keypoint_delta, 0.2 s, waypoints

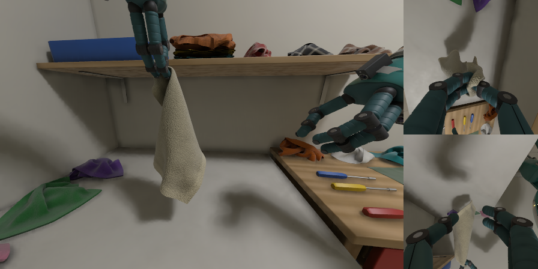R 202 72 229, -69 72 7, -10 0 -99, 40, tips 0 -29 145, 12 28 147, -12 28 147. L -82 -45 299, 2 94 34, 8 -34 94, 0, tips 0 7 146, 12 -3 146, -12 -7 147. Base. Head 3 17. Camera 1084, 0 30 96, 100 0 0

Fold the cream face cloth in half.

R500500500500500504500500495t500500500i500500500m500500500 L500500500500498504500501496t500466476i500526484m500528484 B500500500 E501500
